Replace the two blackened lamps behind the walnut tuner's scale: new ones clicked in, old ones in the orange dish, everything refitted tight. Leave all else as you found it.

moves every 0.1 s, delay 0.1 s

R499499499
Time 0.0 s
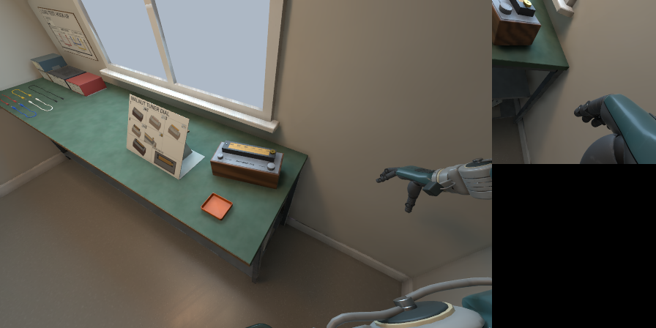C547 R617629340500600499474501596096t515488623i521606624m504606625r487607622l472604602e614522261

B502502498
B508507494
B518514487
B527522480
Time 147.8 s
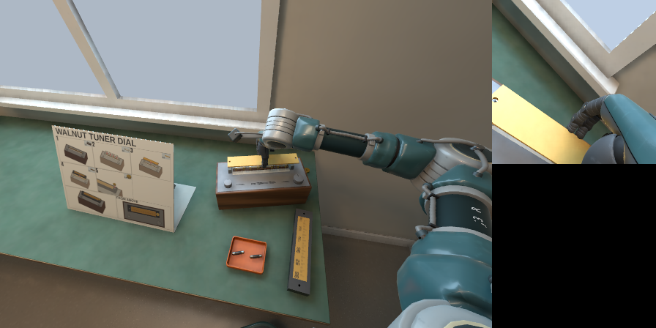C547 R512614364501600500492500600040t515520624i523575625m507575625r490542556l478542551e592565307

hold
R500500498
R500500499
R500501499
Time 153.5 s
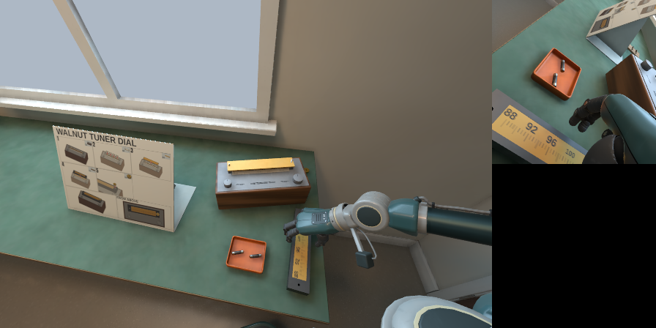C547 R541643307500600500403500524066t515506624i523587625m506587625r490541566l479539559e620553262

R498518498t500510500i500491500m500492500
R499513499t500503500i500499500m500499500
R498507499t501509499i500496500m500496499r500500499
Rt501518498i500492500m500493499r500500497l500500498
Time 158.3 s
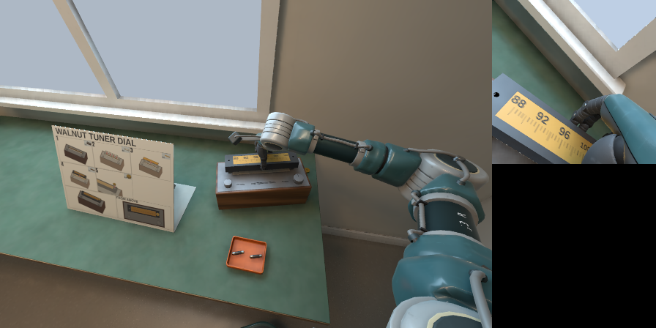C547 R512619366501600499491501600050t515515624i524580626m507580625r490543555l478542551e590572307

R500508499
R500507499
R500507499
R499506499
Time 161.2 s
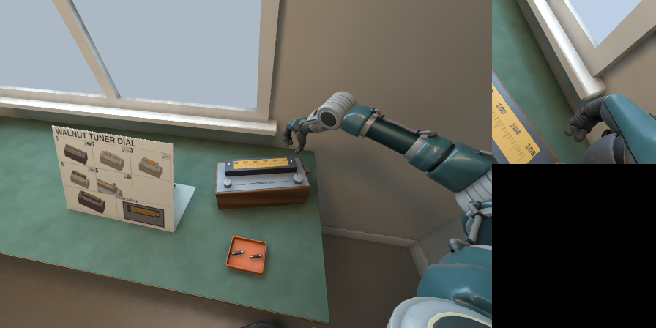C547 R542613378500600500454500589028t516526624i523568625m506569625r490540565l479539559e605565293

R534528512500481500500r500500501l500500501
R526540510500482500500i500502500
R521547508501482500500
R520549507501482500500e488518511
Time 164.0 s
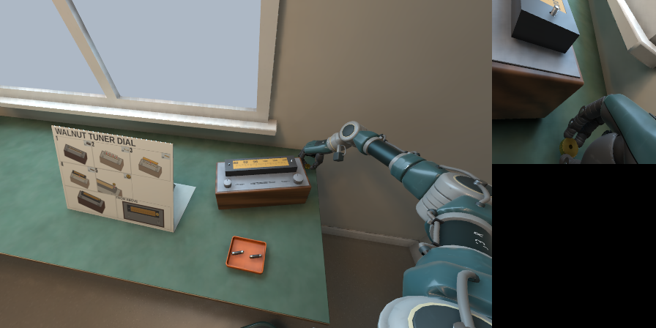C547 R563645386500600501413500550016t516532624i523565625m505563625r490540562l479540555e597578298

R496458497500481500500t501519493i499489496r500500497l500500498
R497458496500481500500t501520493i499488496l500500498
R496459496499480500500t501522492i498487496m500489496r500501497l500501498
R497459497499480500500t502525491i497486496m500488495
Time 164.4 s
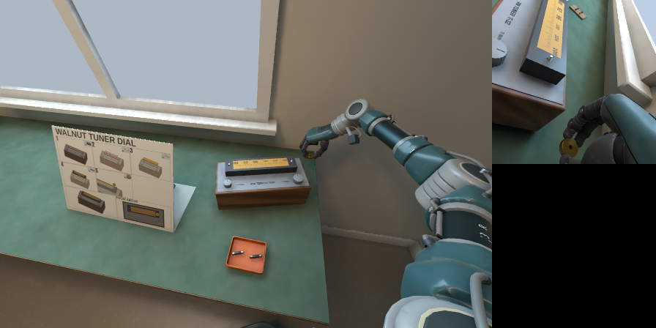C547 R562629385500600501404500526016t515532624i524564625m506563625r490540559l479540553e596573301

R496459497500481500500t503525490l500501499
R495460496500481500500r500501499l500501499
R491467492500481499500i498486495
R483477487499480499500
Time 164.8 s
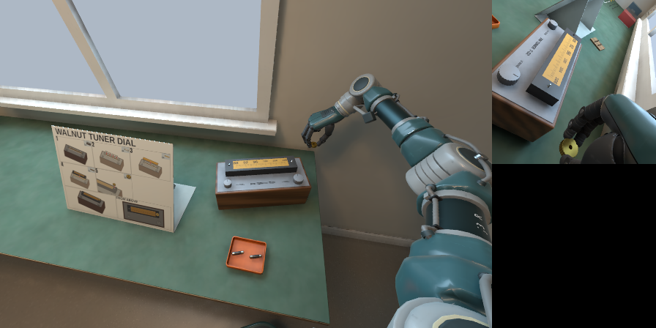C547 R560614385500600501400500499016t515532624i524564625m506563625r490541557l478541551e591568306

R475488481499481499500r499501499e494495505
R469496477500481500500
R467501475500481500500
R467505475500481500500
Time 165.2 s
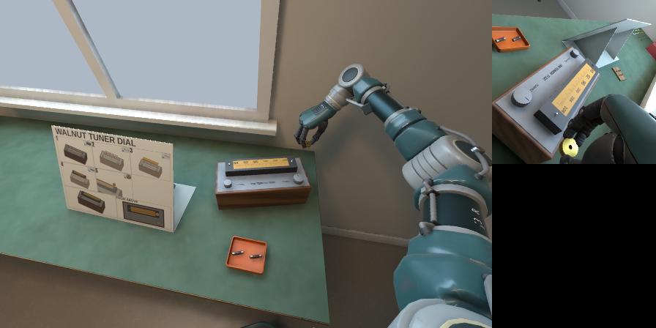C547 R551609377501600501404501473016t515532624i524564625m507563625r490542556l478542551e590565309

R470507478499483500500
R476511482499486500500
R484511488500491500500
R493510493500496500500
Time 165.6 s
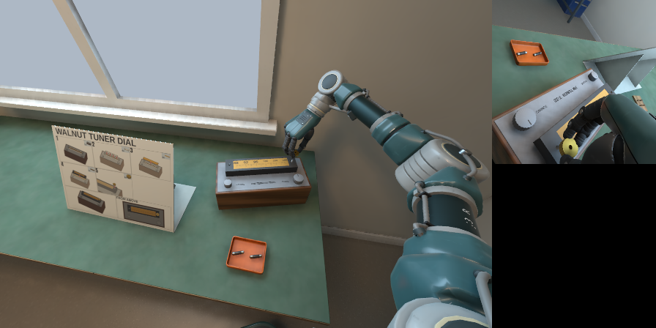C547 R540613370501600500412501452016t515532624i524564625m507563625r489542556l478542551e588568309

R498507497
hold
hold
hold
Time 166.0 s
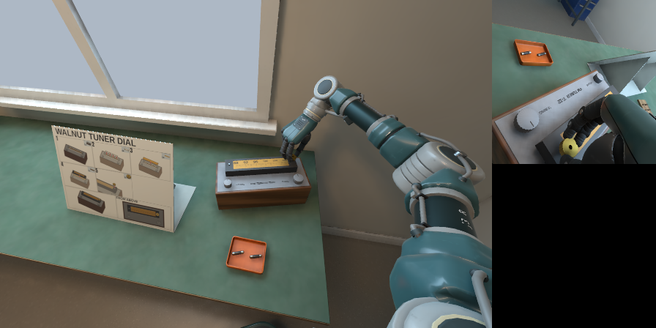C547 R539616369501600500413501450016t515532624i524564625m507563625r489542556l478542551e588570309

hold
hold
hold
R500498498
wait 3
R499503499500499500500
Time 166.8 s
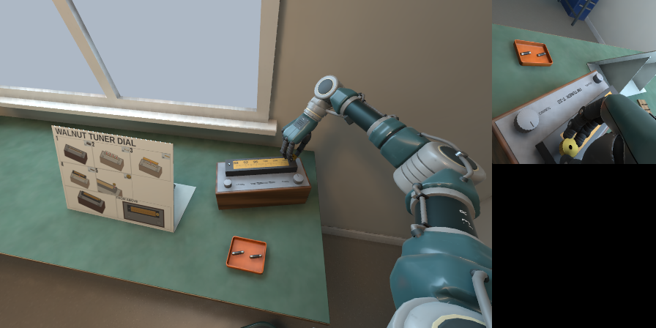C547 R539615369501600500413501451016t515532624i524564625m507563625r489542556l478542551e588570309

R500506500
R500508500
R500506499
hold
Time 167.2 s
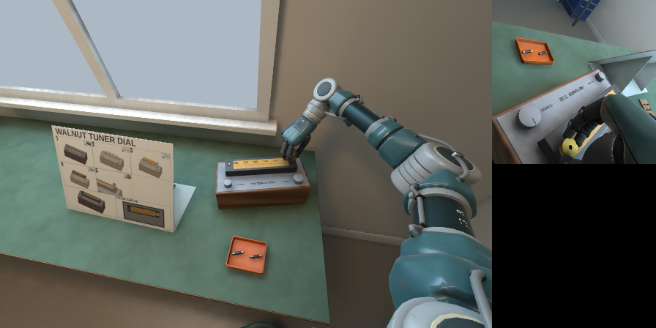C547 R539618369500600500414500450016t515532624i524564625m507563625r489542556l478542551e587570310

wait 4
R499501499
hold
hold
R500501498500523500500e519498485
R500501498500546500500
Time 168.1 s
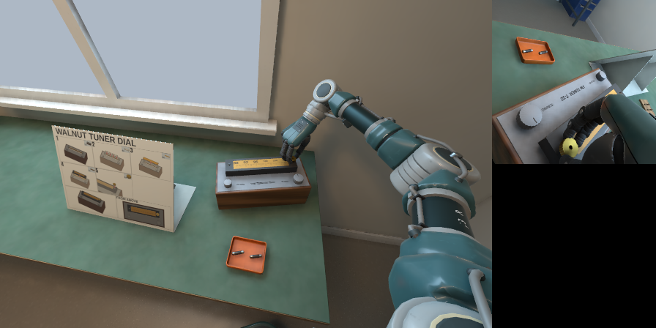C547 R539618369500600500413500451016t515532624i524563625m507562625r489542556l478542551e587571310

R501501497501559500500
R500501497501558500500
R500501498500554501500
R499501498500550501500
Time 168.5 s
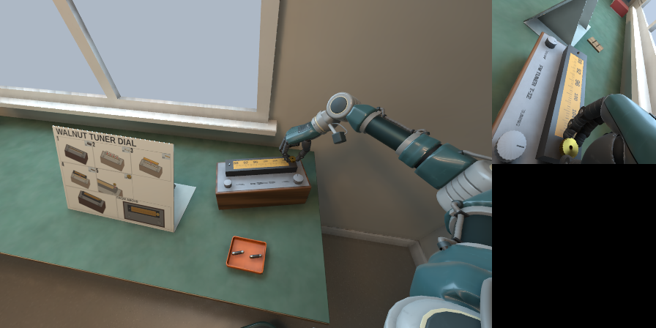C547 R539619369501600500403501525016t514532624i524563625m507563625r489542556l478542551e601569297

R499501498500547501500
R499501497501544500500
R499501497500543500500
R499501497500544500500
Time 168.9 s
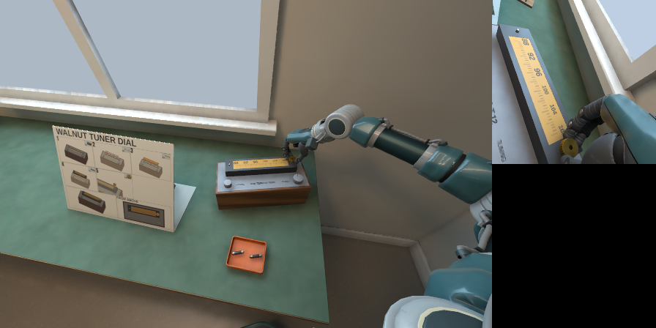C547 R539619369500600500437500577016t514532624i524563625m507563625r489542556l478542551e608565289

R499501497500546500500t505525491r500501500
R498501497500548500500
R498501498500553500500
R498501498500557500500e472516531
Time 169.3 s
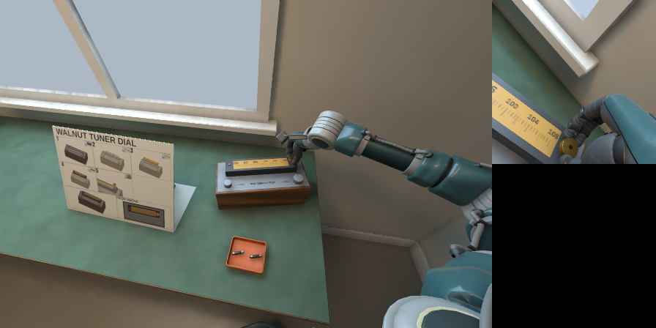C547 R539618369500600500495500600016t515532624i524563625m507563625r490543556l478542551e607567290

R498501498500560499500
R498501498500560499500e459517537
R497501498499560499500
R497502499499558500500e458498534
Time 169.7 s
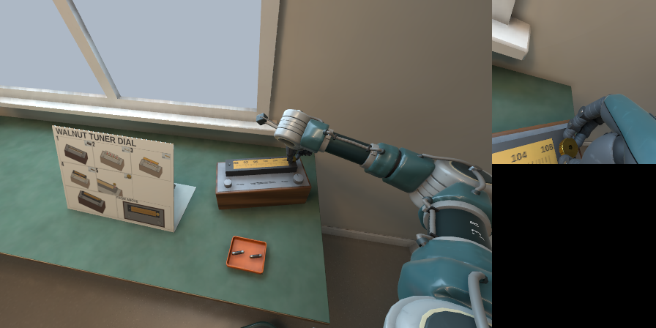C547 R539618368499600501569500572016t516532624i524563625m507562625r490543556l478542551e594573303

R497502499499553500500e465471532
R498501499500547499500e472457527
R498501499499546499500t502515495i498491497m499493497e471459523
R499501499499551500500t500503500i500498500m500499500e469464520
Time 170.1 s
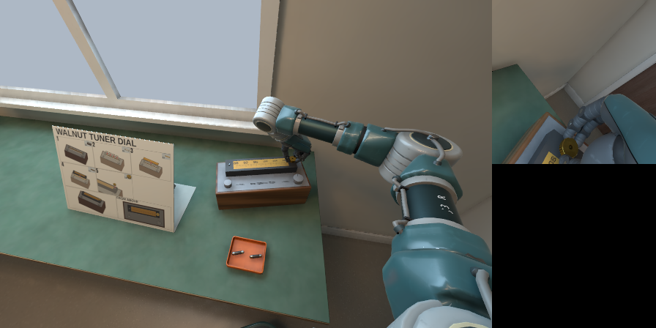C547 R539619369500600501599500511016t516532624i524563625m506562625r490543556l478542551e580566315

R499500499500540500500t500499500i500501500m500501500e476469514
R499500499500500500500t500499500i500501500m501501500e496476502
R499499498500462500500t501498500i500502500m500501500e518483491
R500498497500443500500t500497500i500502500m500502500
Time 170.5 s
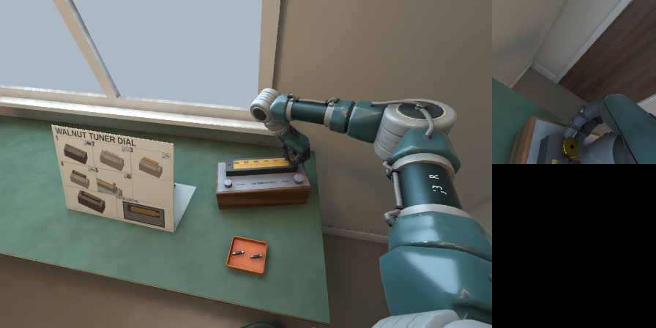C547 R539619368500600500599500484020t515530624i524566625m507565625r490543556l478542551e573553320

R500497498500440500500t500494500i500505500m500505500r500499502l500499502e536489479
R500498498500440499500m500505500r501497504l500499503
R500498498500440500500t500497500i499501500m500502500r500498506l501497504
R500499498500440500500r500499503l501499505e544499464
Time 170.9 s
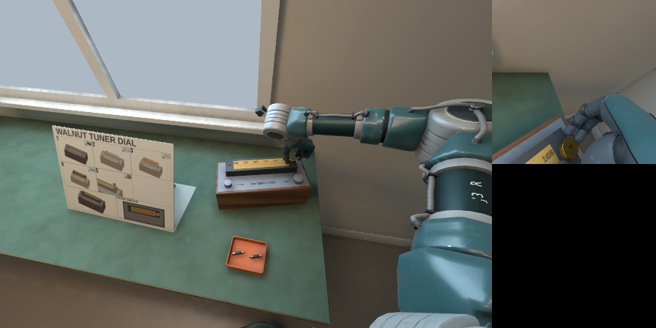C547 R539618368501600500579500562031t515525624i524570625m506570625r490541559l478541553e586549312

R500499499501441500500r500500502
R500499499501442500500r500500502l500500503
R501500499500445500500
R501499499500451501500r500500502l500500502
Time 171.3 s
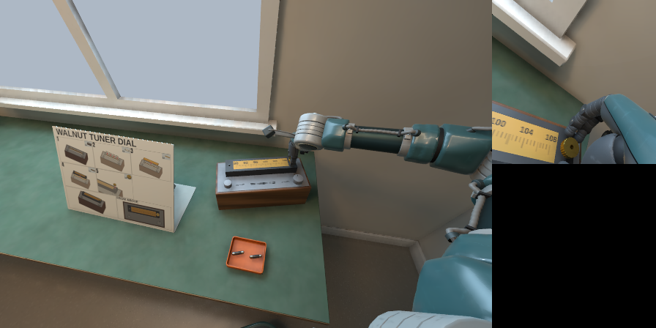C547 R539619368501600500509500600030t515524624i523569625m506569625r490540563l478539558e601550299

R500499500500457501500r500500502e513499481
R500499500500460501500r500500502
R500499501500462501500
R501498501500463501500r500500501
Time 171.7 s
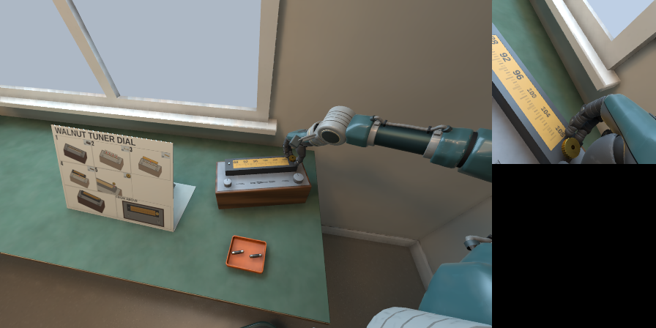C547 R539618368501600500450501587030t515524624i523569625m506569625r490540565l478539559e607549291

R501499501500464501500
R500499500501462500500
R499499499501460500500
R498499499500457500500
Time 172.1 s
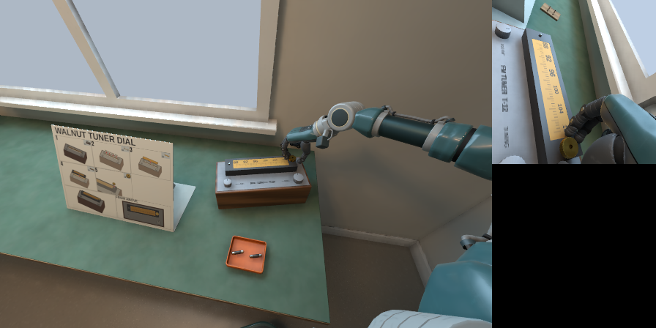C547 R540618369501600500414501551030t515524624i523569625m506569625r490540566l478539560e606550292

R498499500500451500500
R498500500500444500500
R498499500500440500500
R498499499500439500500e453515539
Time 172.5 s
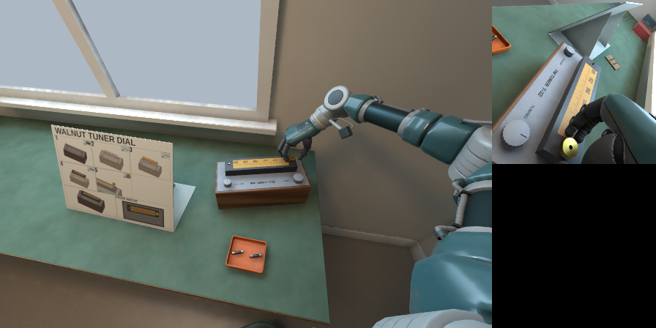C547 R539618369500600500401500484030t515524624i523569625m506569625r490540566l478539560e598554302

R498499498500439500500e449509538
R499501498500440499500t500503500i500497500m500498500
R499499499500440498500t500505500i500495500m500495500e448497529
R499499498500443498500t500505500i500495500
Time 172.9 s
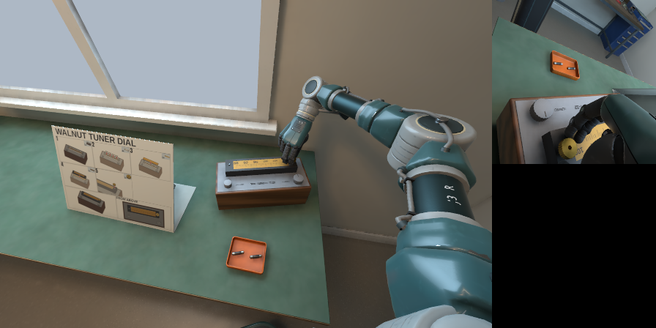C547 R539618369498600501445500416027t515526624i523567625m506568625r490540566l478539560e580558316

R499498498500462498500t499505500i500495500m500495500
Rt499504500i500499500m500495500
R502499499t500505498i500497499m500498499
Rt502516495i499491497m500495497r500500498l501500498
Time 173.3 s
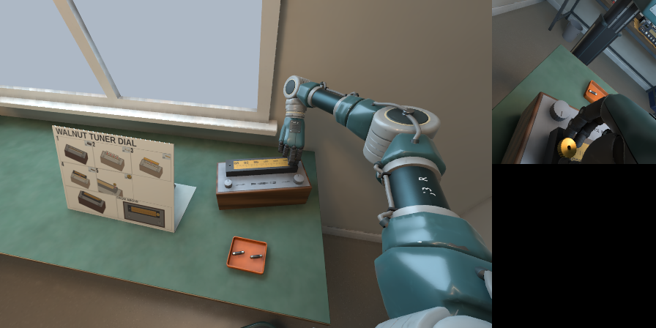C547 R539618369499600500486500401020t515529625i524565626m506562625r490540566l478539560e570557321

Rt503519493i498489496m499493496r500500497
R500499499500512499500t503522492i498488496m499491496l501500497
R501499498500534500500t502517494i498490497m500493497r500500497e518502493
R501499498501552500500r500500497l501500498
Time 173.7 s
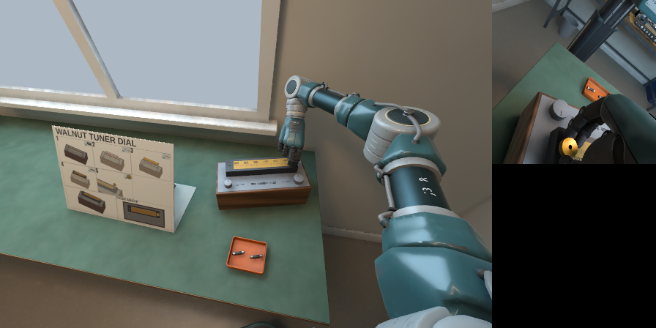C547 R539619369500600500475500403016t515532624i524564625m506562624r490540563l479540557e570557321

R501499498501559500500t503518494i498489497m500493497r500500497l500500498
R501499498500561500500t504521493i498488496m499491496r500500497l500500498e548501470
R500499498500561501500t505523491i498487495m499489495l500500498
R500499497501561501500t505524490i498486495r500501497l500501498e548494460
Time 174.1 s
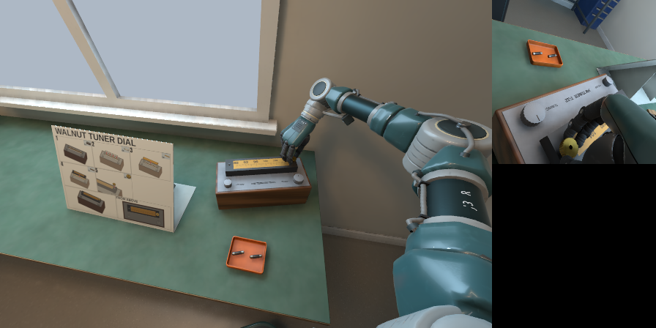C547 R539618369501600500413501451016t514532624i523564625m506562624r490540560l479540554e586557312

R500498497501561501500l500501498
R500498497501557501500t505524491l500501498
R499498497501550501500
R499499497501544500500r499501499l500501499
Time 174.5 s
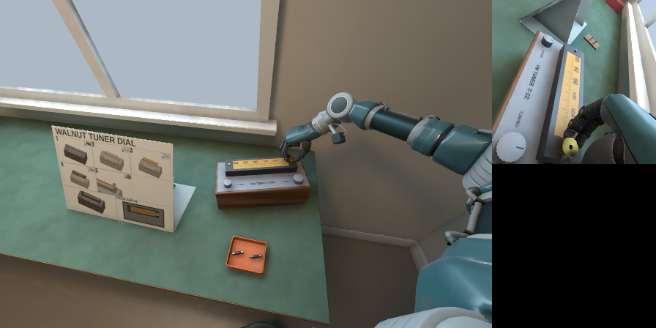C547 R540619369501600500404501528016t515532623i524564625m505562624r490541557l478541552e602555297

R499499497500541500500
R498499497500539500500e507493489
R498499497501538500500i498485495r500502499
R498499497501538500500
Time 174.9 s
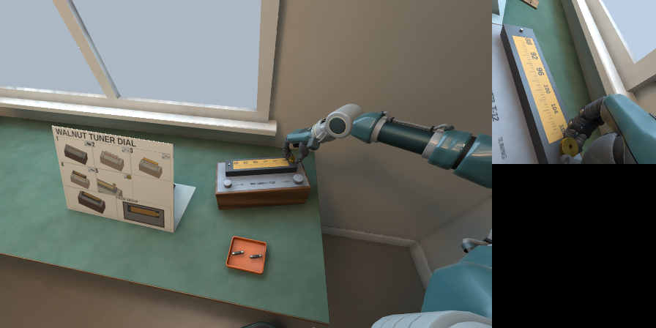C547 R540619369500600499434501575016t515532623i524564625m505562624r490542556l478542551e608554290

R498499497501540500500
R497499497500542500500
R497499498500547500500
R497499498500554499500
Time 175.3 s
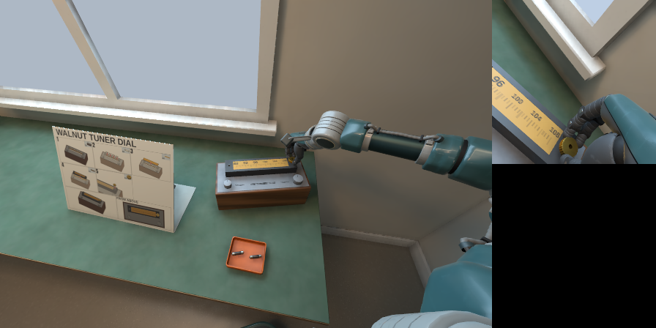C547 R539619368500600499484501599016t515532623i525564625m505562624r490543556l478542551e607554291

R497499498501559499500
R497499499501560499500
R497499499500560499500
R497499500499561499500e455498538
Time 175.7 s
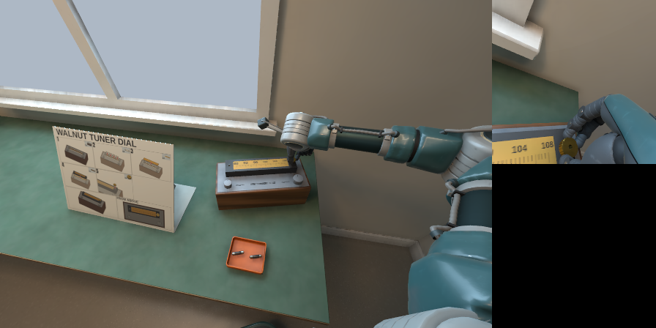C547 R539619368499600500560500580016t515532624i525564625m505562624r490543556l478542551e597555304

R497499500500561499500
R497499500500560499500t504523491i497486495m500491496e457495528
R498499500499560499500t502511496i498493498m500495498
R499498500499560500500t501500500i500501500m500499500
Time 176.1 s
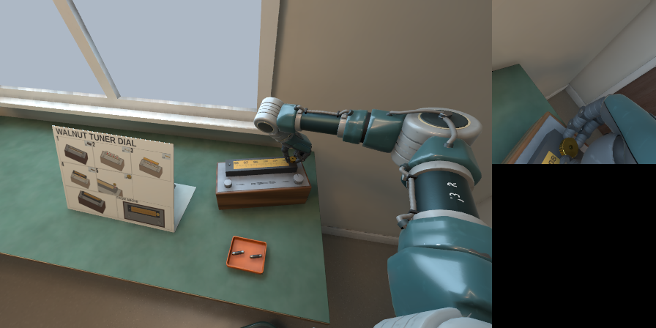C547 R539619369499600500600501510016t515532624i524563625m505562624r490543556l478542551e580555316

R499499499500532500500t501499500m500501500
R499499499500487499500t501499500i501502500m500501500
R499498498501453499500t501498500i500502500m500502500
R499498497500441499500t500497500i500503500m500503500
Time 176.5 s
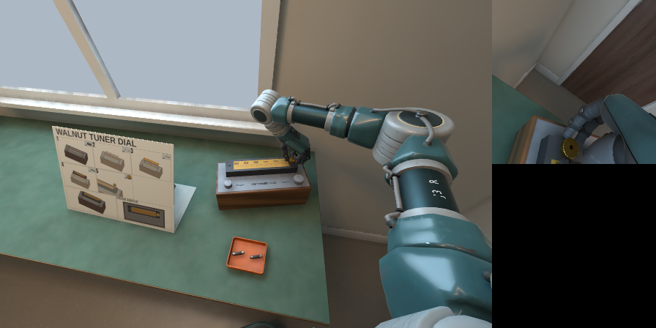C547 R539619368500600500599500489020t515530624i525566625m505564624r490543556l478542551e574557319

R500499498500440500500t500496500i500503500m500504499
R500500498500440500500i500502500m500502500r500499501l500500501
R500500498500440500500r500498504l501498503
R500499498500440500500t500499500i499500500m501501501r500499503l501498505
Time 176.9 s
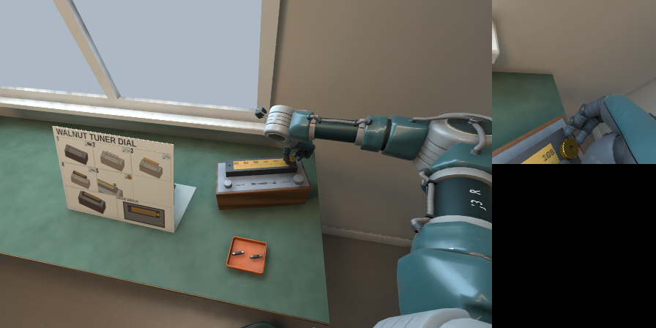C547 R539619368500600500575500566028t515526624i525569625m505568624r490542556l478542552e588554311

R500499499501441500500r500499506l500499503
R500499499501442501500t500499501l500500502
R500499499501446501500r500500504l500500502
R501499500500453501500m500501500r500500502
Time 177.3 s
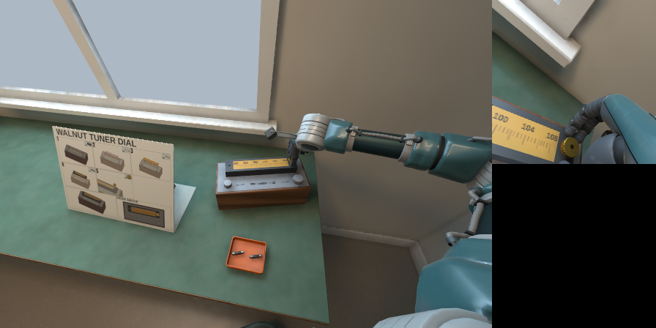C547 R539619368501600500503500600029t515525624i524569625m506569625r490541563l478540556e603555297

R501499500500459501500r500500502l500500502
R500499500500462501500
R500499500500464501500r500500502l501500502
R500499500500465500500r500499501
